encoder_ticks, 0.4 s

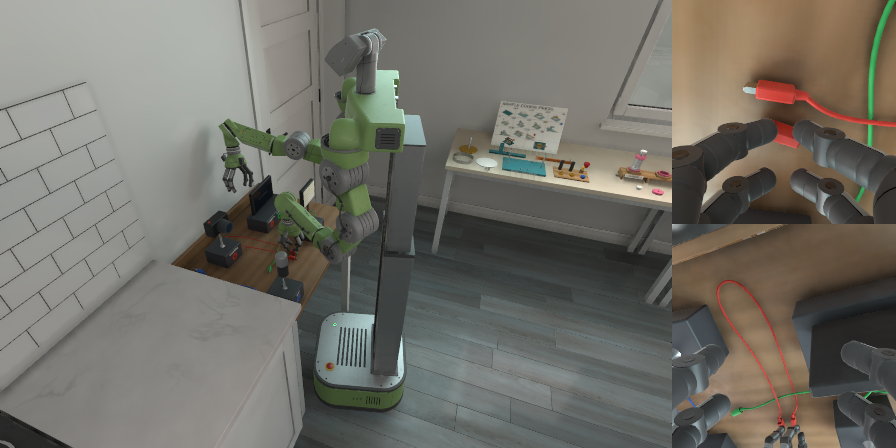R joints 11 21 67 15 137 142 -122, 584 -240 225, -9 23 -97, -51 -84 -15, 73, tips 18 -45 147, 18 45 146, -18 45 146, -18 -45 147. L joints -43 -22 40 86 143 123 -6, 321 -58 47, -1 -13 -99, 99 -13 1, 9, tips 19 13 146, 18 -12 146, -18 -13 147, -18 12 147. Torso joints 779. Base. Camera 12 1192 1111, 8 -80 -60, -100 -9 0
2169,2286,2812,2215,3607,3669,656,73,18,-45,147,18,45,146,-18,45,146,-18,-45,147,1563,1797,2502,3023,3679,3443,1976,9,19,13,146,18,-12,146,-18,-13,147,-18,12,147,779,0,0,2048

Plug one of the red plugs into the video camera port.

2169,2286,2812,2215,3607,3669,656,73,18,-44,147,18,45,147,-18,45,147,-18,-45,147,1564,1795,2527,3010,3656,3475,1893,22,19,21,147,18,-21,146,-18,-21,147,-18,21,147,779,0,0,2048
